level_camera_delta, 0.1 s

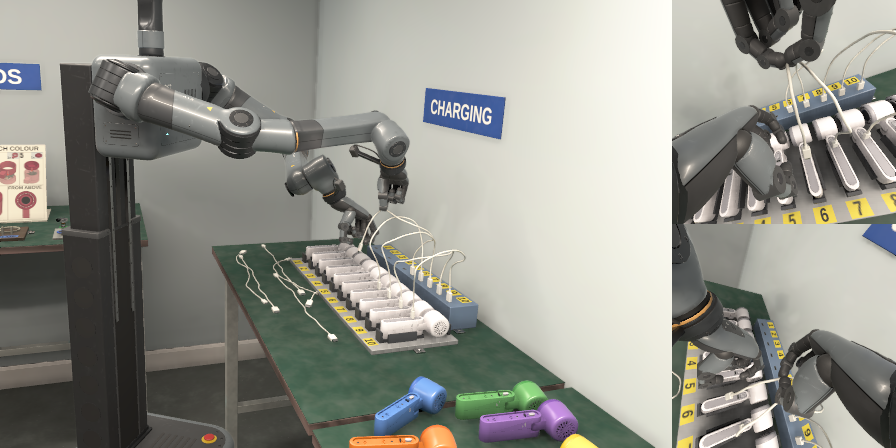R 145 371 1563, -9 100 1, 38 3 92, 0, tips 18 39 108, 24 51 109, 6 45 64, -14 43 56. L 79 475 1590, 5 96 -27, -85 -10 -52, 16, tips 17 -24 108, 26 -68 109, 6 -44 75, -13 -40 67. Base. Camera 627, 1 25 97, 100 -5 0

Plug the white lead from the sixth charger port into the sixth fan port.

R500500500t503516490i499484488m500500500r500500500 L501500493499500500498t500498500i499503500m500499499r500500500 B500500500
